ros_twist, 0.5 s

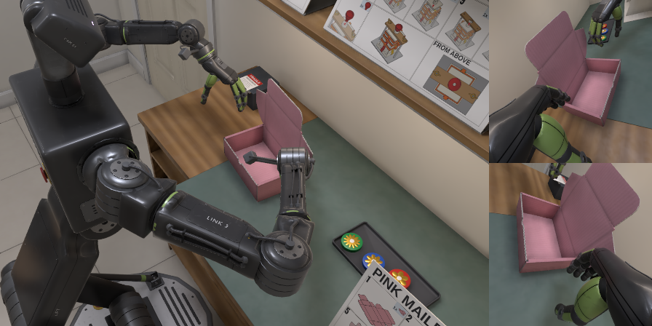R 467 -160 913, 0 1 -100, 68 73 1, 55, tips 15 11 124, 22 81 125, 4 82 125, -13 83 121, -27 85 109. L 457 177 953, -18 -17 -97, -69 72 0, 96, tips 15 11 123, 21 -104 124, 4 -105 126, -13 -106 122, -28 -104 103. Base. Camera -70 -857 1893, 35 60 -72, 86 -51 -1

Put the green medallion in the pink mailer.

right_twist: {linear: {x: 0.041, y: -0.090, z: -0.020}, angular: {x: -0.02, y: 0.00, z: -0.73}}
right_gripper: {position: 0.055}
right_thumb: {thumb_x: 0.000, thumb_y: 0.000, thumb_z: 0.000}
right_index: {index_x: 0.000, index_y: 0.000, index_z: 0.000}
right_middle: {middle_x: 0.000, middle_y: 0.000, middle_z: 0.000}
right_ring: {ring_x: 0.000, ring_y: 0.000, ring_z: 0.000}
right_little: {little_x: 0.000, little_y: 0.000, little_z: 0.000}
left_twist: {linear: {x: 0.000, y: 0.000, z: 0.000}, angular: {x: 0.00, y: 0.00, z: 0.00}}
left_gripper: {position: 0.096}
left_thumb: {thumb_x: 0.000, thumb_y: 0.000, thumb_z: 0.000}
left_index: {index_x: 0.000, index_y: 0.000, index_z: 0.000}
left_middle: {middle_x: 0.000, middle_y: 0.000, middle_z: 0.000}
left_ring: {ring_x: 0.000, ring_y: 0.000, ring_z: 0.000}
left_little: {little_x: 0.000, little_y: 0.000, little_z: 0.000}
cmd_vel: {linear: {x: 0.000, y: 0.000}, angular: {z: 0.000}}
